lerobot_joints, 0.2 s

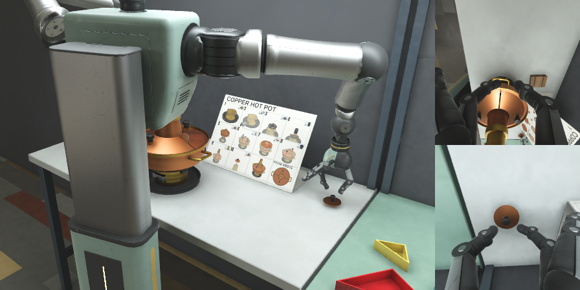R joints 89 73 -125 91 -53 -1 33, 424 -517 67, 1 0 -100, 26 96 1, 33, tips 0 -26 145, 23 100 132, 0 25 147, -23 103 129. L joints 134 55 -134 118 -73 17 -51, 461 327 325, 1 0 -100, 96 -29 1, 21, tips 0 20 145, 23 -102 129, 0 -19 146, -23 -103 129. Torso joints 849. Base. Camera -834 -577 748, 85 33 -40, 37 -93 1
{"right_j1.pos": 88.8, "right_j2.pos": 73.4, "right_j3.pos": -124.6, "right_j4.pos": 91.2, "right_j5.pos": -53.5, "right_j6.pos": -1.0, "right_j7.pos": 32.9, "right_grip.pos": 26, "right_thumb_x.pos": 0.0, "right_thumb_y.pos": -26.4, "right_thumb_z.pos": 145.1, "right_index_x.pos": 23.0, "right_index_y.pos": 99.9, "right_index_z.pos": 131.6, "right_middle_x.pos": 0.0, "right_middle_y.pos": 24.6, "right_middle_z.pos": 146.5, "right_ring_x.pos": -23.0, "right_ring_y.pos": 102.7, "right_ring_z.pos": 129.0, "left_j1.pos": 134.1, "left_j2.pos": 55.3, "left_j3.pos": -134.3, "left_j4.pos": 118.3, "left_j5.pos": -73.0, "left_j6.pos": 17.3, "left_j7.pos": -50.6, "left_grip.pos": 17, "left_thumb_x.pos": 0.0, "left_thumb_y.pos": 20.4, "left_thumb_z.pos": 145.3, "left_index_x.pos": 23.0, "left_index_y.pos": -102.5, "left_index_z.pos": 129.0, "left_middle_x.pos": 0.0, "left_middle_y.pos": -18.7, "left_middle_z.pos": 146.4, "left_ring_x.pos": -23.0, "left_ring_y.pos": -102.6, "left_ring_z.pos": 129.3, "t1.pos": 849.1, "forward.pos": 0.0, "left.pos": 0.0, "turn_left.pos": 0.0}

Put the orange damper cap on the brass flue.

{"right_j1.pos": 85.4, "right_j2.pos": 71.6, "right_j3.pos": -124.8, "right_j4.pos": 89.3, "right_j5.pos": -50.0, "right_j6.pos": -1.0, "right_j7.pos": 33.1, "right_grip.pos": 27, "right_thumb_x.pos": 0.0, "right_thumb_y.pos": -26.9, "right_thumb_z.pos": 145.0, "right_index_x.pos": 23.0, "right_index_y.pos": 103.8, "right_index_z.pos": 127.7, "right_middle_x.pos": 0.0, "right_middle_y.pos": 25.4, "right_middle_z.pos": 146.4, "right_ring_x.pos": -23.0, "right_ring_y.pos": 102.6, "right_ring_z.pos": 129.1, "left_j1.pos": 134.1, "left_j2.pos": 55.3, "left_j3.pos": -134.3, "left_j4.pos": 118.3, "left_j5.pos": -73.0, "left_j6.pos": 17.3, "left_j7.pos": -50.6, "left_grip.pos": 17, "left_thumb_x.pos": 0.0, "left_thumb_y.pos": 20.3, "left_thumb_z.pos": 145.4, "left_index_x.pos": 23.0, "left_index_y.pos": -102.3, "left_index_z.pos": 129.2, "left_middle_x.pos": 0.0, "left_middle_y.pos": -19.0, "left_middle_z.pos": 145.8, "left_ring_x.pos": -23.0, "left_ring_y.pos": -102.5, "left_ring_z.pos": 129.4, "t1.pos": 849.1, "forward.pos": -0.1, "left.pos": 0.2, "turn_left.pos": 0.0}
